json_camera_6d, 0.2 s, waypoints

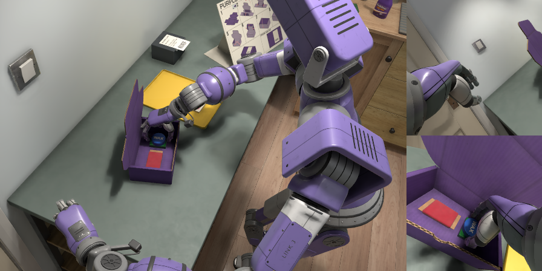R -156 7 1256, -10 66 75, -99 -13 -3, 56, tips 15 11 124, 24 82 125, 6 82 125, -10 40 65. L -324 199 886, -50 9 86, 44 88 16, 25, tips 15 -27 124, 24 -67 125, 6 -67 125, -10 -40 66. Base. Camera 994, 8 -66 -75
{"right": {"position": [-0.156, 0.007, 1.256], "rotation": [-0.077, 0.745, -0.663, -0.992, -0.126, -0.027], "gripper": 0.056, "thumb": [0.015, 0.011, 0.124], "index": [0.024, 0.082, 0.125], "middle": [0.006, 0.082, 0.125], "ring": [-0.010, 0.040, 0.065]}, "left": {"position": [-0.324, 0.199, 0.886], "rotation": [0.743, -0.464, 0.482, 0.444, 0.881, 0.163], "gripper": 0.025, "thumb": [0.015, -0.027, 0.124], "index": [0.024, -0.067, 0.125], "middle": [0.006, -0.067, 0.125], "ring": [-0.010, -0.040, 0.066]}, "base": [0.000, 0.000, 0.000]}

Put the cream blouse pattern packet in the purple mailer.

{"right": {"position": [-0.154, -0.005, 1.243], "rotation": [-0.077, 0.745, -0.663, -0.992, -0.126, -0.027], "gripper": 0.056, "thumb": [0.015, 0.011, 0.124], "index": [0.024, 0.082, 0.125], "middle": [0.006, 0.082, 0.125], "ring": [-0.010, 0.040, 0.065]}, "left": {"position": [-0.324, 0.199, 0.886], "rotation": [0.743, -0.464, 0.482, 0.444, 0.881, 0.163], "gripper": 0.025, "thumb": [0.016, -0.026, 0.124], "index": [0.024, -0.066, 0.125], "middle": [0.006, -0.067, 0.125], "ring": [-0.010, -0.041, 0.065]}, "base": [0.000, 0.000, 0.000]}
